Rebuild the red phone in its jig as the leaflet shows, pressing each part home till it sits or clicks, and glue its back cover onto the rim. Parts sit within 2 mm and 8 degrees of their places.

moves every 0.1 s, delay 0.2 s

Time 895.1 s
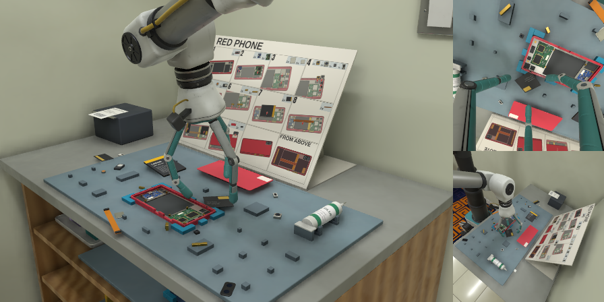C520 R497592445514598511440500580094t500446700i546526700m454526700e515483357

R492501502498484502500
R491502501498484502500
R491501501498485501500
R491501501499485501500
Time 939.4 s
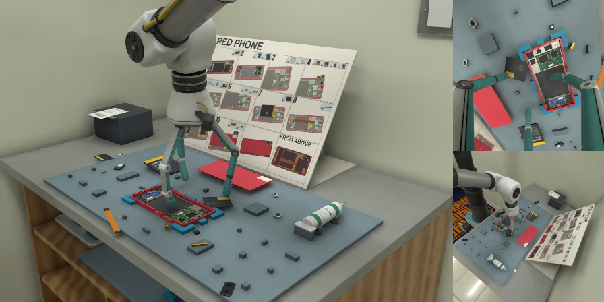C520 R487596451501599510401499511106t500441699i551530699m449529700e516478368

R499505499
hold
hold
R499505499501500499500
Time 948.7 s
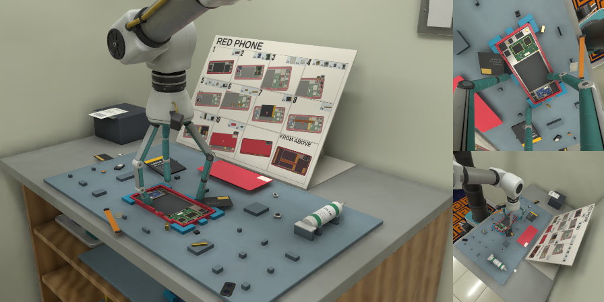C520 R476597452497600506404495526098t500445699i548526700m451529700e514482374

Rt500486500
R500504499t500486499i513513499
Ri514514499
Rt500485499i515515499
Ri515516499
Rt500484499i516517499
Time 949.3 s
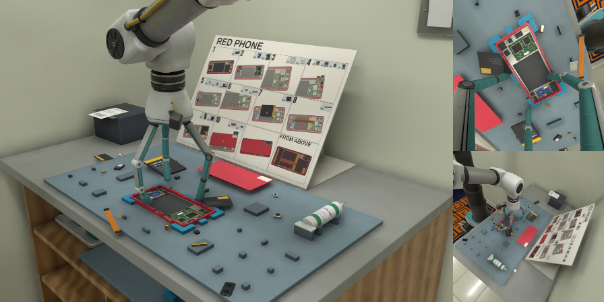C520 R476597452497600506404495526101t500444700i548526700m448529700e514482374

Rt500483499
Ri517518498
Rt500482499i518518498
Ri519519498
Rt500482498i520519497
Rt500481498i521520497
R500506498501500497500
R500507497501500496500t500480498i522520497
R499508497502500495500i522521497
R499509496i521521497
Rt500479497i521521497
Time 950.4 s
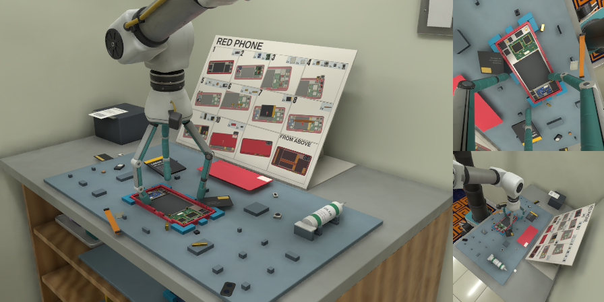C520 R476597453498600506404497527103t500443700i549528699m448529700e513482375

hold
Ri522521498
Rt500479498i523521498
Ri523522497
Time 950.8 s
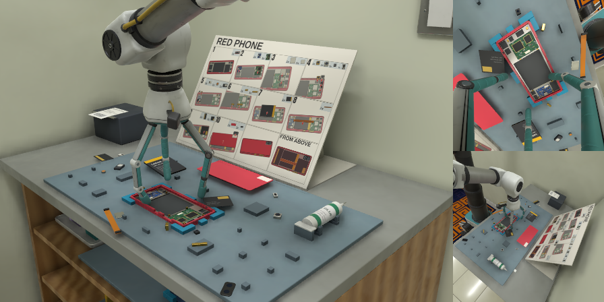C520 R476597453500600507403498526103t500442699i550528699m448529700e513482375

Rt500478498i524522497
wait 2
R499510495501501497500t500476498i526524497m499501500
R499510496501501496500i526523497
Rt500474497i528525496m497502499
R499511496m498502500
Ri528526496
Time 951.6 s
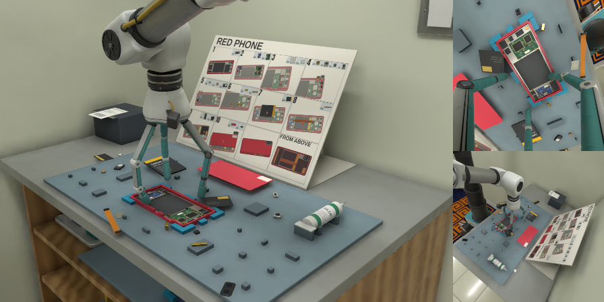C520 R476596453500600506403498526104t500441699i550528699m448530700e513482375

Ri528527495
hold
Ri529528495
hold
Ri529529495
hold
Ri529530494
hold
Ri530531494
hold
hold
Ri530532493
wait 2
Ri531533493
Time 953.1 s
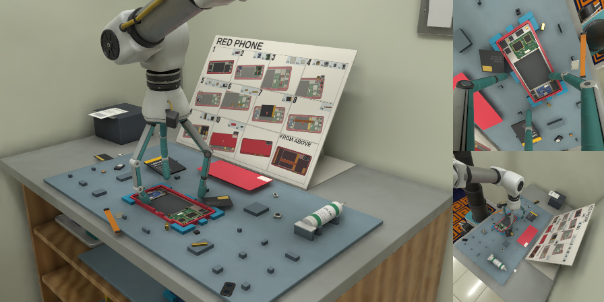C520 R476597453501600506403499526107t500441699i550528699m446532700e513482376

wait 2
Ri531534492
Rt500485499i518524497
R500510495502501498500t500499500i503507501m503498500
R500508495502501499500t500502500i499502501
R500507495502501500500t500502500i499499501m503498500
R499505495502501501500m504498500
R500504496502500501500t500501500i499497501m500499500
R500502496501500501500t500501500m500499500
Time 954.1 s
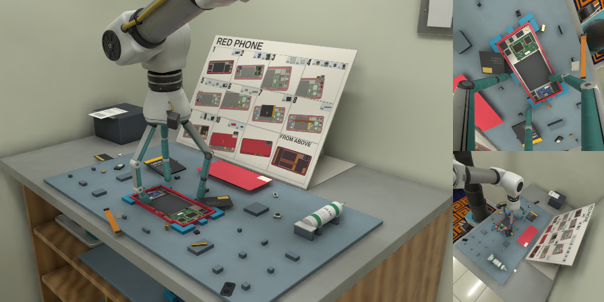C520 R476597452500600506404498527101t500444699i547530698m449530700e513482375

R500500497t500502500m504498500
R499498498t500505500i494493501m507496500
R498496499t500513499i484489499m516491499
R497494500t500499500i502500500m500500499
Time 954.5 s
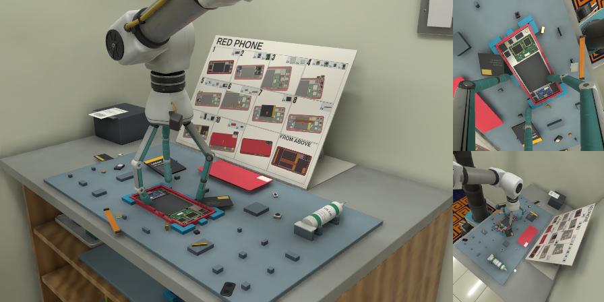C520 R477597452498600506404496527095t500446699i546528699m452528700e514482373

R497494500501500500500m495503500
R498494500t500500501i501500501m501499501
R506495497500500499500t500505500i496498500m504497500
R517496493500500498500e504490493
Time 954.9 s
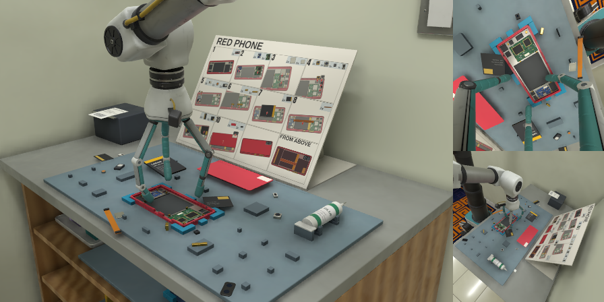C520 R476595452498600507404496527091t500447699i545525699m455526699e514481373

R526497489499500497500t500505500i497498500m504498500
R531498487499500497500t500502500m503499500
R532498486499500497500t500514498i482490497m518490497
R532498486499500497500t500502500i499500500m501500500
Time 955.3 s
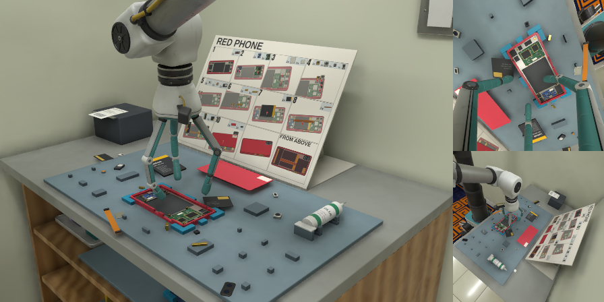C520 R482593450500600507404498527076t500455700i538522700m462522700e515479370

R532498487499500496500
R532498487
R524499490499500497500
R514499493
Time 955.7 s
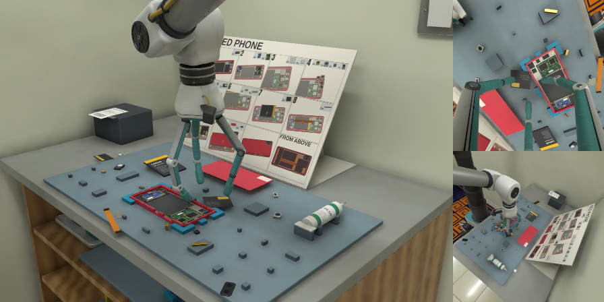C520 R494593445504600506404502527069t500458700i535520700m465521699e517476364

R504500497
Rt500499500i501500500m499500500
R498502500t500498500i502501500m498501500
R498504500
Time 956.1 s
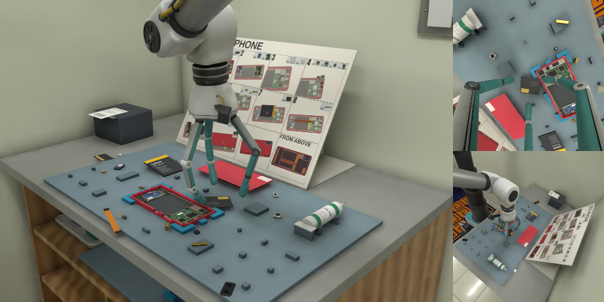C520 R499592443505600505404504527072t500458700i536521700m464521700e517475361

hold
R498503500
hold
hold
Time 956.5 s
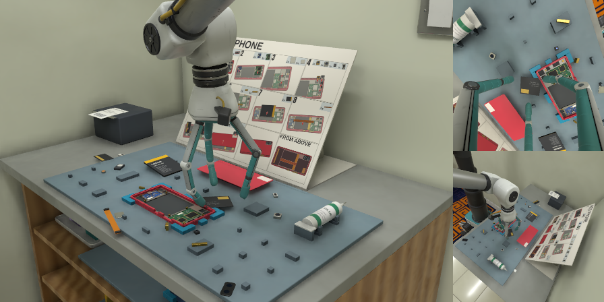C520 R499593443505600505404504527075t500456700i538522700m462522700e517475362

hold
R499502499
R499504499
R499505499
R499505499
R499504499
